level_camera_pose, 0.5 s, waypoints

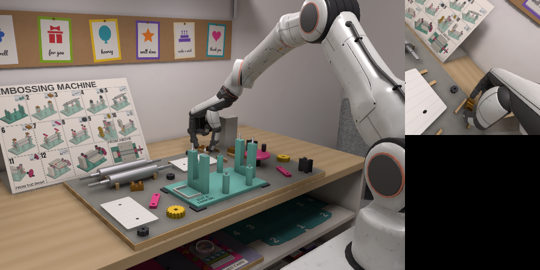R 11 377 1224, -1 100 0, -83 0 56, 22, tips 22 36 177, 21 98 179, 9 62 105, -14 57 94, -31 55 85. Base. Camera 415, 0 27 96, 100 -2 0
R503594556499600500417500556022t500500500i500500500m500500500r500500500l500500500 B500500500

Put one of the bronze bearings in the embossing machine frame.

R503594556499600500417499556012t499507500i500490499m500500501r499500500l501500499
